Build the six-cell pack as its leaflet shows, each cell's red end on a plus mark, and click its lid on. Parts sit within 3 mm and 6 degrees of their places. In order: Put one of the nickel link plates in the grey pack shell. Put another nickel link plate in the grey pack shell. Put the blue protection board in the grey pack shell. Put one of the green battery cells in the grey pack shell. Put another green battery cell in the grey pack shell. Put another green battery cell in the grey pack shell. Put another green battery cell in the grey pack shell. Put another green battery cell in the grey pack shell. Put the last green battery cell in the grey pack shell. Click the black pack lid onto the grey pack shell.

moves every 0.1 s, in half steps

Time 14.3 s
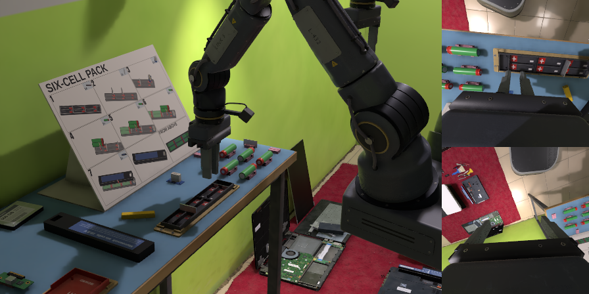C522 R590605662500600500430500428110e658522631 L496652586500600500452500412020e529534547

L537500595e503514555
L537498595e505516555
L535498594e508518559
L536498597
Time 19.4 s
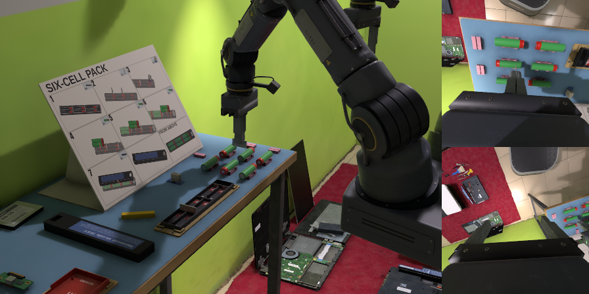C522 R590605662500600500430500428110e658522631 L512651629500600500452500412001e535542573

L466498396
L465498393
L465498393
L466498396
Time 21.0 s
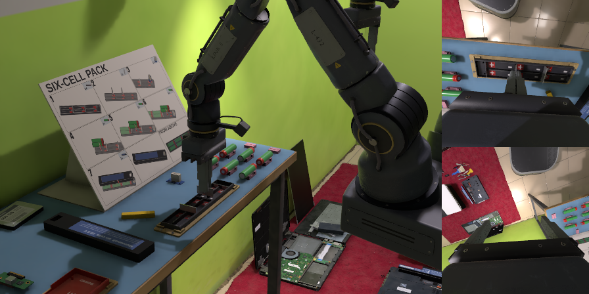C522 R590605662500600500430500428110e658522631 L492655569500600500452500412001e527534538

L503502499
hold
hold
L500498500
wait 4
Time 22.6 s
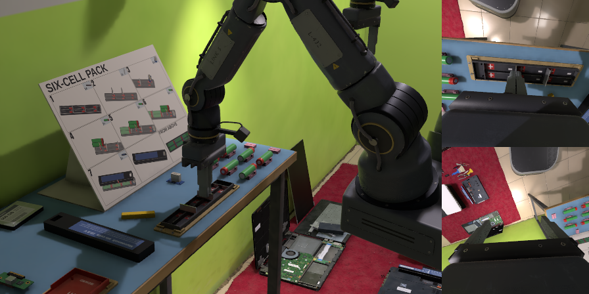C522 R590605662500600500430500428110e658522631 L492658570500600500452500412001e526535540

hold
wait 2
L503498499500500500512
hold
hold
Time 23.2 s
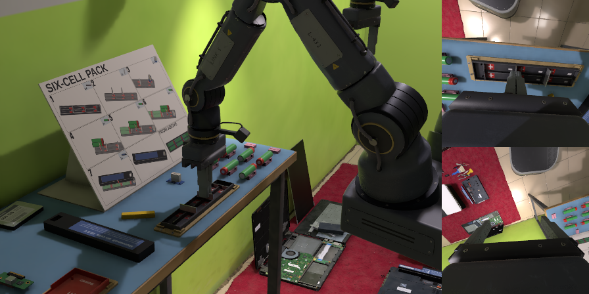C522 R590605662500600500430500428110e658522631 L492659570500600500452500412007e525535540

hold
hold
hold
hold
hold
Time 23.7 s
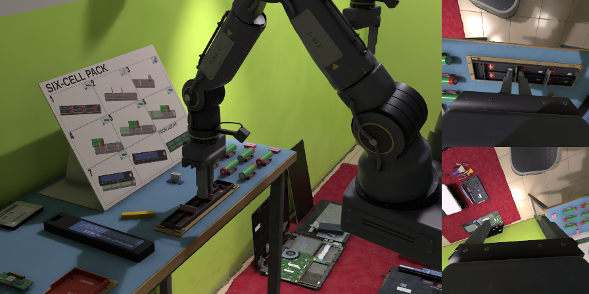C522 R590605662500600500430500428110e658522631 L492659570500600500452500412013e525535540

L500486500
L499472504
L488468521
L473474543500500500514
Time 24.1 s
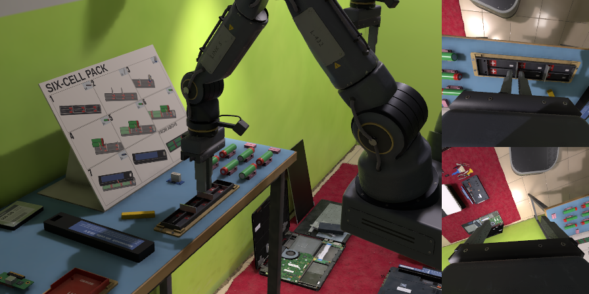C522 R590605662500600500430500428110e658522631 L491654571500600500452500412013e527534539

L462486563
L454496572500502500500
L456498573
L458498567
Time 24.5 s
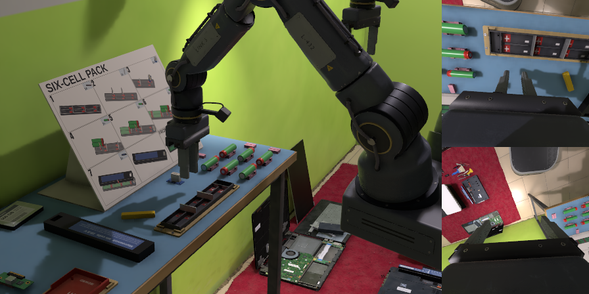C522 R590605662500600500430500428110e658522631 L482653586501600500451500413027e523539548

L465500555501502503500
L472502545
L481504534
L487508523
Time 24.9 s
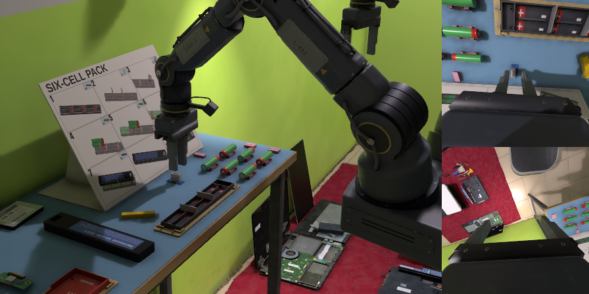C522 R590605662500600500430500428110e658522631 L475653596500600500451500413027e520545554

L494508511500502500500
L497508501
hold
L501502498
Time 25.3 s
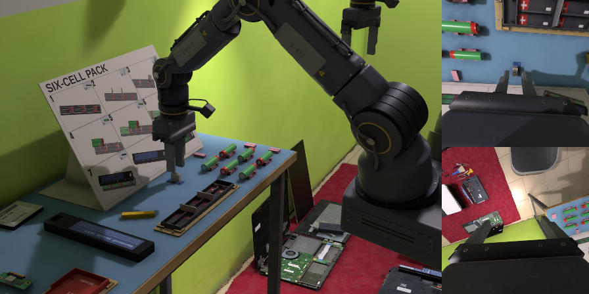C522 R590605662500600500430500428110e658522631 L474655598500600500450500413027e518547556

hold
L503500499
hold
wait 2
L501508498
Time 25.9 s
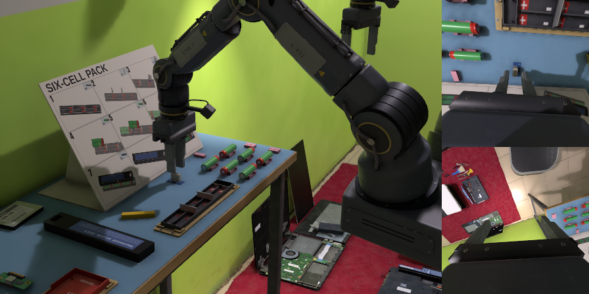C522 R590605662500600500430500428110e658522631 L474655598500600500450500413027e518547556

L501518498
L503520499
L503516499
L503510499
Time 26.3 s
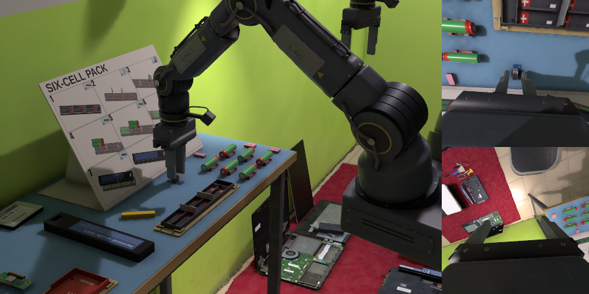C522 R590605662500600500430500428110e658522631 L474659598500600500450500413027e517549557

L501506498
hold
hold
L503498499500498500473
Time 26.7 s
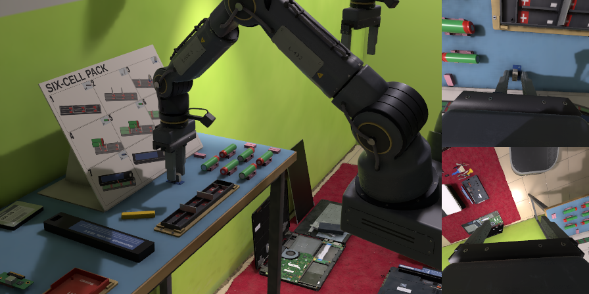C522 R590605662500600500430500428110e658522631 L474660598500600500450500413027e517549557

hold
hold
hold
hold
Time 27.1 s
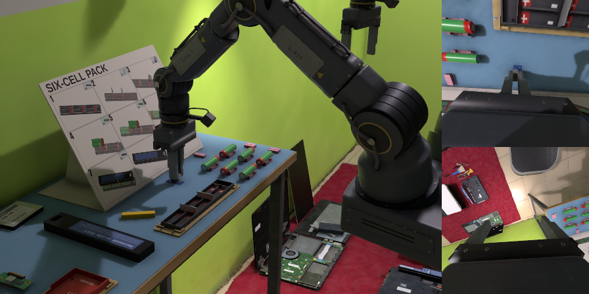C522 R590605662500600500430500428110e658522631 L474660598500600500451500413011e517549557

hold
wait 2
L504480500
L512464496e510480480
L536454488e523462472
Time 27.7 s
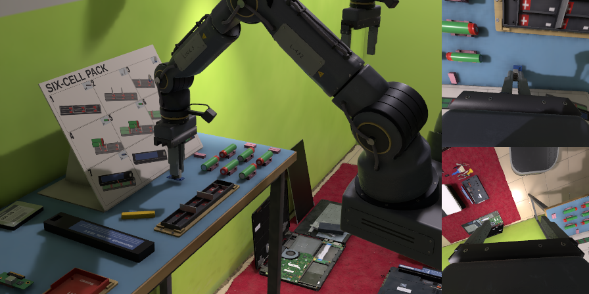C522 R590605662500600500430500428110e658522631 L475656597500600500451500413010e518547556

L563458479498500499500
L584470474494500500500
L590488470487500500500
L584498469483498500500
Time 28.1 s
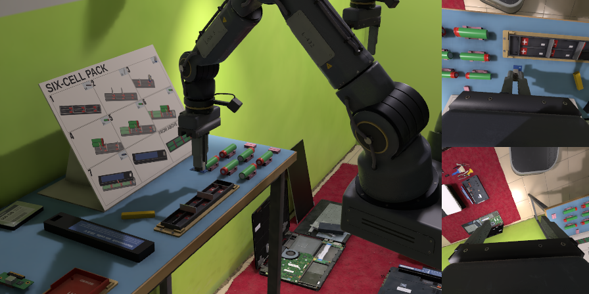C522 R590605662500600500430500428110e658522631 L491651592500600495451496413010e527537552

L569502475483498500500
L547510481485498499500
L528518489489498500500
L513518494
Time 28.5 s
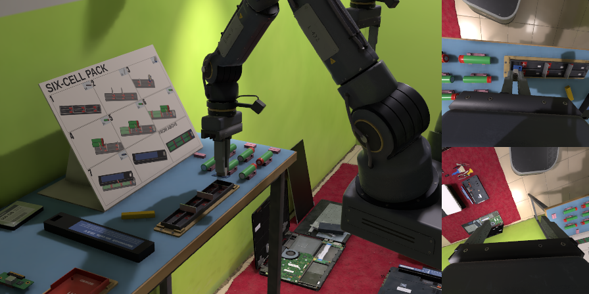C522 R590605662500600500430500428110e658522631 L501652588500599486452487413010e531535556

L505510498
L503504499
L501502498
L501502498
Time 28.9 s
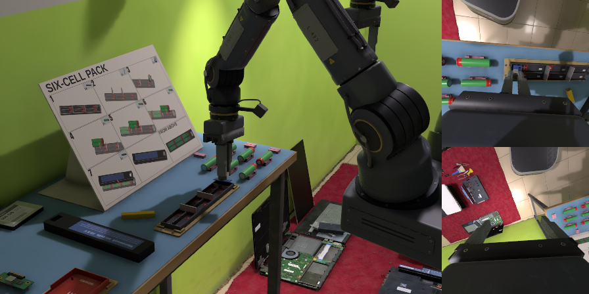C522 R590605662500600500430500428110e658522631 L502655588500599484452486413010e531536557

hold
hold
hold
L502502501
L504506501
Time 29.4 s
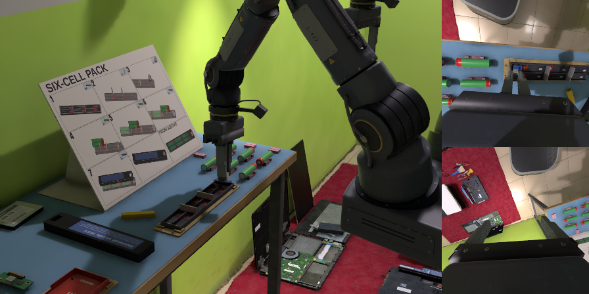C522 R590605662500600500430500428110e658522631 L502655588500599484452486413010e531536557

L502506501
L500504500
L499500502
L500500504
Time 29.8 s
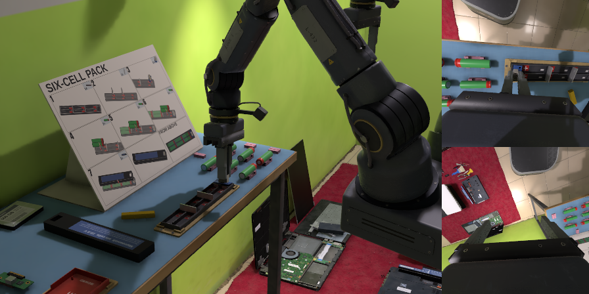C522 R590605662500600500430500428110e658522631 L502656588500599484452486413010e530537558

L501500503504500500500
L501502498511500500500
L501504496520500499500
L502506494526500499500
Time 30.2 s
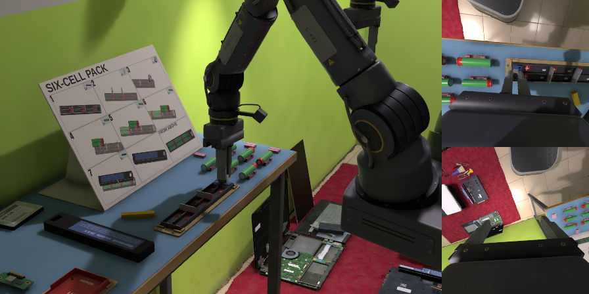C522 R590605662500600500430500428110e658522631 L502657589500599489452491413010e529536555

L502508494518500498500
L501508496
hold
hold
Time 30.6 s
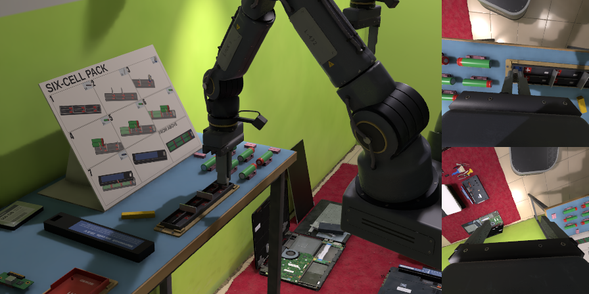C522 R590605662500600500430500428110e658522631 L502659588501600500452500412010e528536551

hold
L501500498502500501510
L501500498500500500508
hold
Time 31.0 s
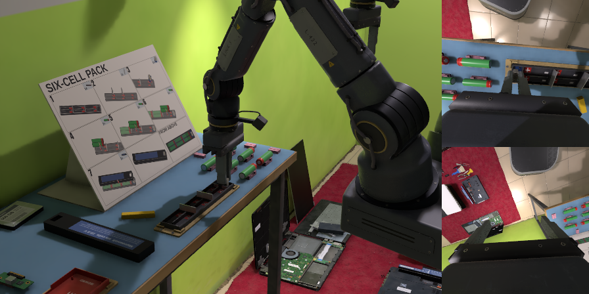C522 R590605662500600500430500428110e658522631 L502659588501600500452501412011e528536551

hold
hold
hold
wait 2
L503484499
